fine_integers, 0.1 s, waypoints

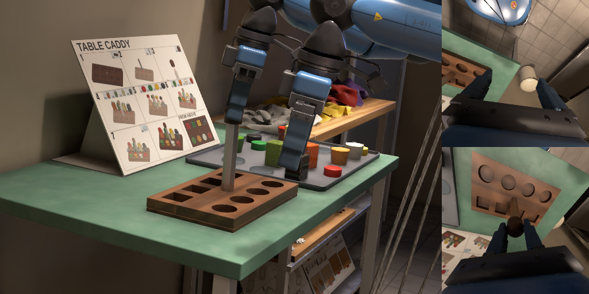R 436 0 179, 17 7 -98, -35 94 0, 35. L 267 238 175, 17 3 -98, -12 99 0, 94. Base. Camera 46 1284 422, 30 -93 -23, -94 -32 8
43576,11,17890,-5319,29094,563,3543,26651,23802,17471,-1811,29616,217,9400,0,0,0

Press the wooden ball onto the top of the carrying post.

43590,24,17265,-5329,29118,552,2556,26766,23836,17481,-1678,29594,165,9400,17,2,3
